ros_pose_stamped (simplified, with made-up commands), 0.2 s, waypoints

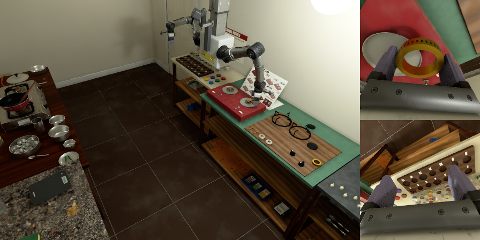R 199 -530 1138, 0 0 -100, -29 -96 0, 94. L -25 583 924, 0 0 -100, 75 66 0, 75. Base. Camera 1454 1776 2165, -39 -67 -63, -86 51 -1
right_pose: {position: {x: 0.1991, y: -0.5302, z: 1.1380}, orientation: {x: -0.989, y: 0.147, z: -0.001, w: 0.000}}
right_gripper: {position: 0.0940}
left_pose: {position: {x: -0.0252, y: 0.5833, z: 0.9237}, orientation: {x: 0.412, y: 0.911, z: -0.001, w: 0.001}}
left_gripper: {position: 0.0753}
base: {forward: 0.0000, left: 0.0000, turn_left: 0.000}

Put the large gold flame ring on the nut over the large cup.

right_pose: {position: {x: 0.1992, y: -0.5296, z: 1.1379}, orientation: {x: -0.989, y: 0.147, z: -0.001, w: 0.001}}
left_pose: {position: {x: -0.0251, y: 0.5842, z: 0.9241}, orientation: {x: 0.412, y: 0.911, z: -0.001, w: 0.001}}
left_gripper: {position: 0.0693}
base: {forward: 0.0008, left: -0.0635, turn_left: 0.002}
